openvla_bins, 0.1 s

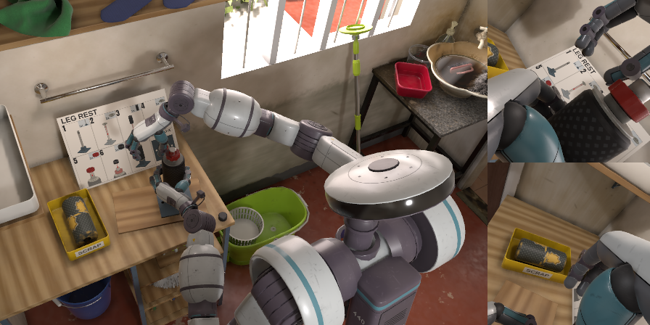R -319 -31 1636, -8 65 76, -98 11 -19, 56, tips 21 23 153, 30 99 155, 6 100 155. L -254 31 1732, 2 -65 76, 100 7 4, 69, tips 29 -11 153, 32 -99 155, 7 -101 154. Base. Camera 2348, 8 -64 -76

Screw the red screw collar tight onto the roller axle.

131 121 134 128 128 128 131 129 127 128 128 128 128 128 128 128 128 128 128 128 128 128 116 128 128 128 128 128 128 128 128 128 128 128 128
